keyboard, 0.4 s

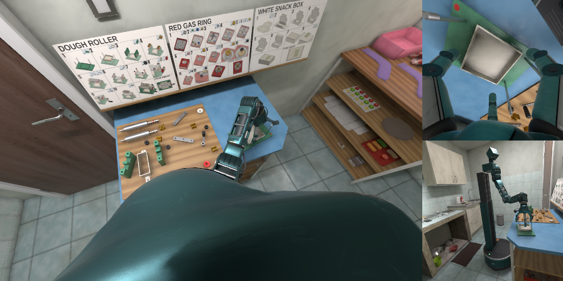R 218 703 451, 1 100 0, -87 1 -50, 132, tips 0 -74 153, 64 37 153, -64 37 153. Base. Camera 781, 0 88 47, 100 0 0

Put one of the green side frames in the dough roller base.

> r44 x32 thumb 0 6 0 index -12 -7 0 middle 13 -8 0
